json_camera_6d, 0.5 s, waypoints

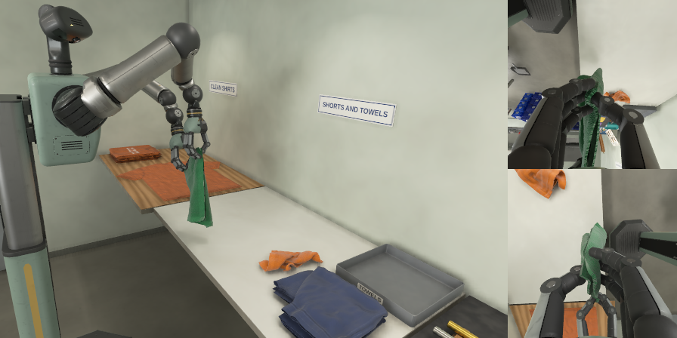R -219 -56 1291, 6 99 15, -83 13 -54, 3, tips 0 -7 142, 23 4 145, 0 14 147, -23 8 145. L -299 -8 1428, 22 97 -9, 83 -14 54, 3, tips 0 7 143, 23 -5 145, 0 -14 147, -23 -4 144. Base. Camera 722, 5 -95 -30
{"right": {"position": [-0.219, -0.056, 1.291], "rotation": [0.556, 0.087, -0.826, -0.829, 0.135, -0.544], "gripper": 0.003, "thumb": [0.000, -0.007, 0.142], "index": [0.023, 0.004, 0.145], "middle": [0.000, 0.014, 0.147], "ring": [-0.023, 0.008, 0.145]}, "left": {"position": [-0.299, -0.008, 1.428], "rotation": [-0.517, 0.189, 0.835, 0.828, -0.136, 0.543], "gripper": 0.003, "thumb": [0.000, 0.007, 0.143], "index": [0.023, -0.005, 0.145], "middle": [0.000, -0.014, 0.147], "ring": [-0.023, -0.004, 0.144]}, "base": [0.000, 0.000, 0.000]}

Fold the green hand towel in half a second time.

{"right": {"position": [-0.222, -0.075, 1.292], "rotation": [0.547, 0.033, -0.837, -0.832, 0.130, -0.539], "gripper": 0.000, "thumb": [0.000, 0.000, 0.139], "index": [0.023, 0.003, 0.144], "middle": [0.000, 0.005, 0.144], "ring": [-0.023, 0.005, 0.144]}, "left": {"position": [-0.294, 0.004, 1.422], "rotation": [-0.477, 0.338, 0.812, 0.828, -0.137, 0.544], "gripper": 0.000, "thumb": [0.000, -0.001, 0.139], "index": [0.023, -0.004, 0.144], "middle": [0.000, -0.003, 0.143], "ring": [-0.023, -0.003, 0.144]}, "base": [0.000, 0.000, 0.000]}
